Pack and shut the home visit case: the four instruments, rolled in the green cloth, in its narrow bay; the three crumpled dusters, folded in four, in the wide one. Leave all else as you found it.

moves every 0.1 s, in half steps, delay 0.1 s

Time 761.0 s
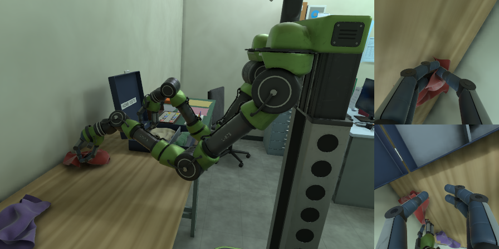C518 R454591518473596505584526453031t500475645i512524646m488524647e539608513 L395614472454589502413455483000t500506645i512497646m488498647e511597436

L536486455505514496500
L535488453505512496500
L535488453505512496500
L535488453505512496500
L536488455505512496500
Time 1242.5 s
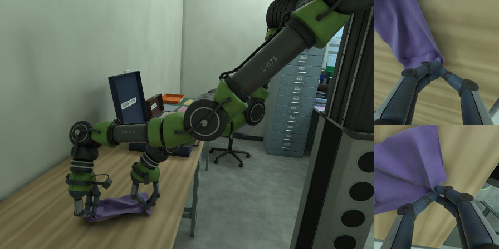C518 R472623414502600501597497525000t500494644i512504646m488503646e560553465 L432620398504598517484518403000t500508644i512498646m488500645e515539389

hold
hold
hold
R504494505500502500500 L505494503
R503488510 L506488505500502500500
R506476519500504500500 L508478506
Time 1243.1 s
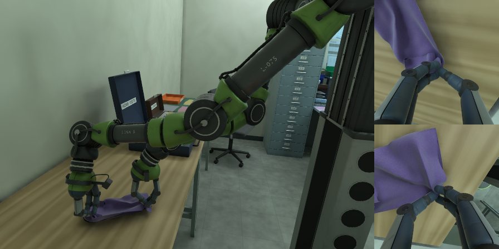C518 R473621414503600501597497524000t500494644i512504646m488503646e560553465 L432620398503598517484518403000t500508644i512498646m488500645e516540389

R507466529500504500500 L511466509498506501500
R511456541500506500500 L516456510498506501500
R513448546500506500500 L519450513498508501500
R514444550501506502500 L519446515498508501500
R514444552500506500500 L517444515498510501500
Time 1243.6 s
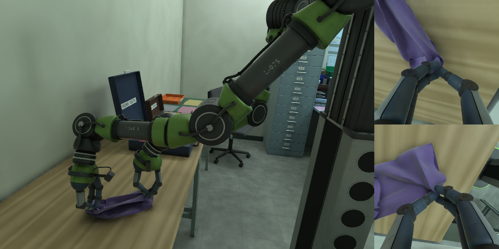C518 R474615420502600501598498521000t500494644i512504646m488503646e564555468 L434614399504599516481517403000t500508644i512498646m488500645e519542389

R513444553500508500500 L517444515498510501500
R513444553502508499500 L519444513498512501500
R512442551503508501500 L521442512498518501500
R514442550501508502500 L525442513496524501500
R511440549501508502500 L530440514494530502500
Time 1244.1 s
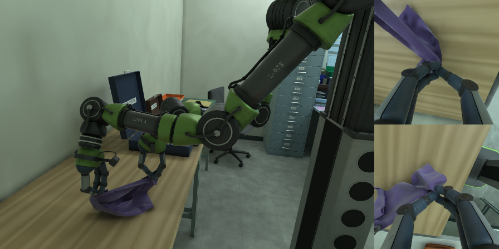C518 R476603430501600500599499517000t500494645i512504646m488503646e568557473 L438603402505599515474516405000t500508644i512498646m488499645e524546390

R514440550501508502500 L534440514494536502500
R512440551501508502500 L533438512493538504500
R514440550501508502500 L533438512493540504500
R514442550501510502500 L533436512493542504500
R514442550501510502500 L535438510493542504500
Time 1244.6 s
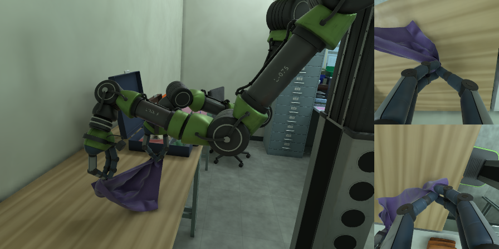C518 R477591439499600500599501511000t500494645i512503646m488503646e571558476 L444591405506599510452512413000t500507644i512497647m488499645e531550391

R514442550501510502500 L535438510493542504500
R511440547501508504500 L538440513495542504500
R510442545501508504500 L538440515495542506500
R508444546503508501500 L539444517495542506500
R506446544501510502500 L541446518495544506500
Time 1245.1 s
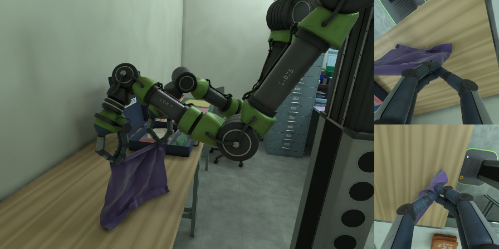C518 R479580448497600500600503505000t500494644i512503646m488503646e573559479 L451579408505600505429507430000t500506643i512499646m488498645e537553391

R505448542501510502500 L542448520494544506500
R503450543501510502500 L544450520494546508500
R503450543503510501500 L545450522496546508500t500475484
R503450543503510501500 L545452522496546508500
R503450541501510502500 L545450522498546507500
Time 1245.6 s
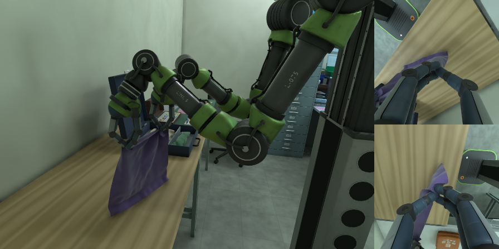C518 R480569457495600500600505499000t500494644i512503646m488503646e571559479 L460569412501600501411501455000t500506643i512499646m488498645e544555391

R503452541501510502500 L545452522498546507500
R501452542501510502500 L544452520498544507500
R501454537503510501500 L541456518498542507500
R501458535503508501500 L537460518498538507500
R502468527503506501500 L529470512499528504500
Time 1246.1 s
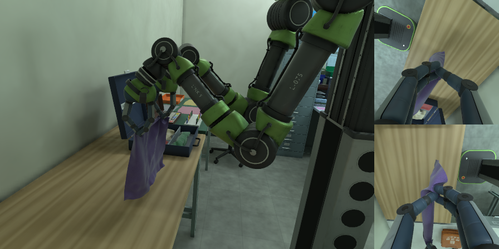C518 R480560465494600500600506493000t500494644i512503646m488503646e567558480 L468559417496600500401496484000t500506643i512499646m488498645e549557390

R502478520501504502500 L521478508499520503500
hold
R501494508 L506494500498506501500
hold
hold
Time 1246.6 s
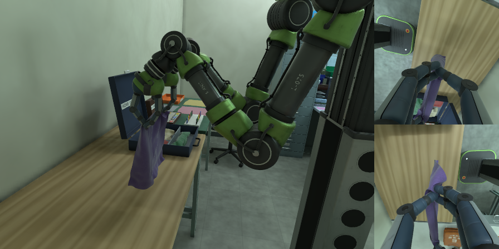C518 R480556468493600500599507491000t500494644i512503646m488503646e566557480 L472555419494600500400494498000t500506643i512499646m488498645e551557390

hold
hold
hold
hold
hold
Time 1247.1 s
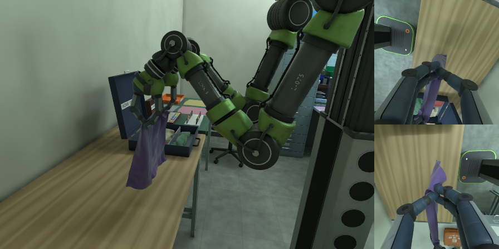C518 R480555468493600500599507491000t500494644i512503646m488503646e566557480 L472555419494600500400494499000t500506643i512499646m488498645e551557390

hold
hold
hold
hold
hold
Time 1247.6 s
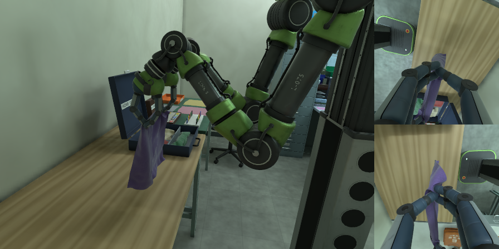C518 R480555468493600500599507491000t500494644i512503646m488503646e566557480 L472555419494600500400494499000t500506643i512499646m488498645e551557390

hold
hold
hold
hold
hold
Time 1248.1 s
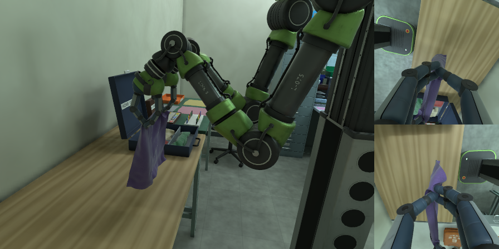C518 R480555468493600500599507491000t500494644i512503646m488503646e566557480 L472555419494600500400494499000t500506643i512499646m488498645e551557390

hold
R503498503 L503500495500496500500
R507500502 L506502494502494499500
R511500501503502501500 L513502494504486501500
R516502499 L517504495506480500500
